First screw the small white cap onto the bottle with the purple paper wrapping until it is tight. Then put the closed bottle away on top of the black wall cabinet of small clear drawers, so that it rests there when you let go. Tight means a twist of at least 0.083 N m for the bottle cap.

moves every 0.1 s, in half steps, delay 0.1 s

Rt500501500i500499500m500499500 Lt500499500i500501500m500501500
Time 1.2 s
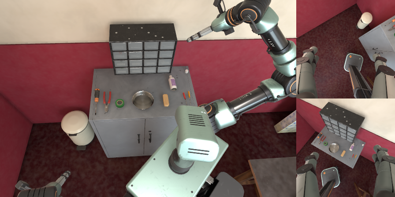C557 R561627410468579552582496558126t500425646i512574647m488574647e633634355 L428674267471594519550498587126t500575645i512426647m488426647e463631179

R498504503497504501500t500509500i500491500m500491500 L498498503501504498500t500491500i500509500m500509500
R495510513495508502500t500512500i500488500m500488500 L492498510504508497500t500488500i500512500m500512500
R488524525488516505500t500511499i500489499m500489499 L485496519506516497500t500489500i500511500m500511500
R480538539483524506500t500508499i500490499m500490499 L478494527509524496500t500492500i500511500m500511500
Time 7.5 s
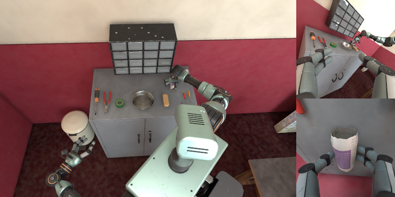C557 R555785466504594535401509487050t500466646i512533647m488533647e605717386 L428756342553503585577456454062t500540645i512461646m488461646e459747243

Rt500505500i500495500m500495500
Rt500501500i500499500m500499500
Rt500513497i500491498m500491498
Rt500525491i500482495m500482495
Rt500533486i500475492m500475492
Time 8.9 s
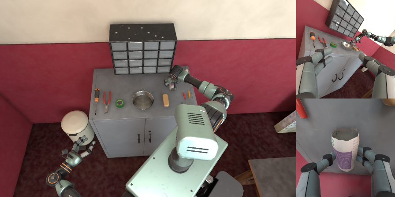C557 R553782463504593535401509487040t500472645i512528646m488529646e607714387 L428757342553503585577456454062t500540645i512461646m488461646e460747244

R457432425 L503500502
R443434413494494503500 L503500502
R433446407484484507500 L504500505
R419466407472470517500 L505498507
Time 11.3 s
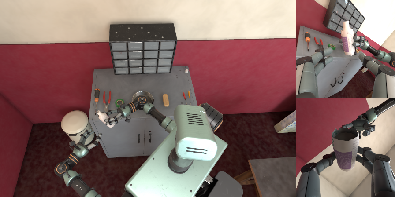C557 R447752373413494451545451425040t500472645i512528646m488529646e557750349 L435757353554503584577456453062t500540645i512461646m488461646e465748253

R476488477503504515500 L505498503
R488492489
hold
R503498499500500500500
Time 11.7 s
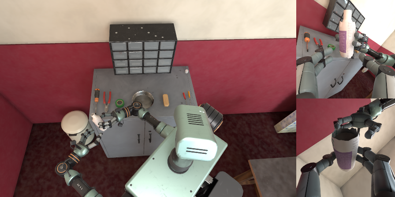C557 R440750368413484453549459423040t500472645i512528646m488529646e551750344 L436757354554502584577456453062t500540645i512461646m488461646e465748254

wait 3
L503498499
R503500499
hold
R503498499
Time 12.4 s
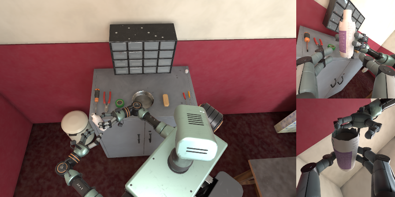C557 R440750368413484453549459423040t500472645i512528646m488529646e551750344 L436757354554503584577456453062t500540645i512461646m488461646e465748254

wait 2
L508498507
L514498517
R503498499 L523500529500498500500
L526500535
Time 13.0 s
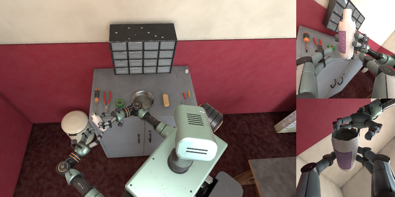C557 R440750368413484453549459423040t500472645i512528646m488529646e551750344 L436757355554502584577456453062t500540645i512461646m488461646e466748255

L525500533
L521498528
L516500520
L510498515
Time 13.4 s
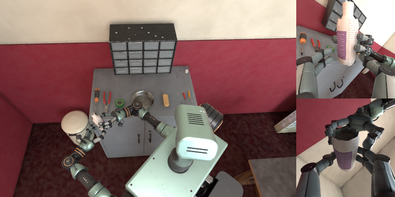C557 R441750368413484453549459423040t500472645i512528646m488529646e551750344 L441758363553502585577456453062t500540645i512461646m488461646e470748260

L507500508
L503498502
hold
hold
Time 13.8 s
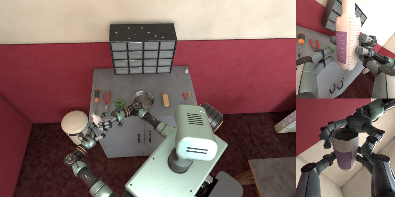C557 R441750368413484453549459423040t500472645i512528646m488529646e551750344 L443758365553502585577456453062t500540645i512461646m488461646e471748263

Lt500496500i500504500m500504500
Lt500495500i500505500m500505500
Lt500495500i500505500m500505500
Lt500495500i500505500m500505500
Lt500495500i500505500m500505500
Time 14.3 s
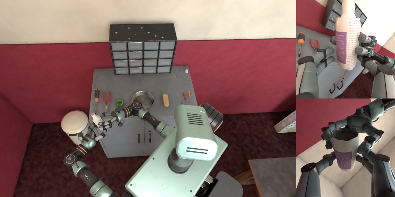C557 R441750368413484453549459423040t500472645i512528646m488529646e551750344 L443758365553503585577456453053t500536645i512466646m488466646e471748262

Lt500500501i500505500m500505500
Lt500501500i500505500m500505500
Li500505500m500505500
Rt500530488m500472490 Li500505500m500505500
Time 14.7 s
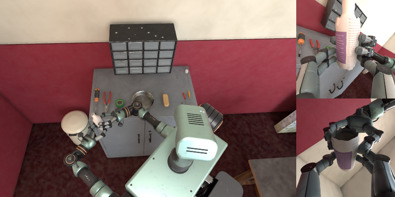C557 R441750368413484453549459423040t500472645i512528646m488529646e551750344 L443758365553503585577456453046t500535646i512472647m488472647e471748262

Li500499500m500505500
Lt500487497i500508498m500507498
Lt500475493i500517495m500516495
Lt500466487i500525491m500524491
Lt500468488
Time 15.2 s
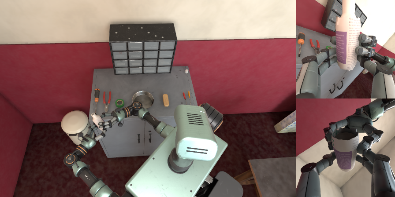C557 R441750368413484453549459423040t500472645i512528646m488529646e551750344 L443758365553503585577456453042t500532645i512473646m488474646e471748262

Lt500468488i500526491m500525491
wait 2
Rt500516496i500486497m500486497
Rt500501500i500499500m500499500
Rt500499500i500501500m500501500
Rt500498500i500502500m500502500
Rt500497500i500503500m500503500
Rt500495500i500505500m500505500
Rt500495500m500504500
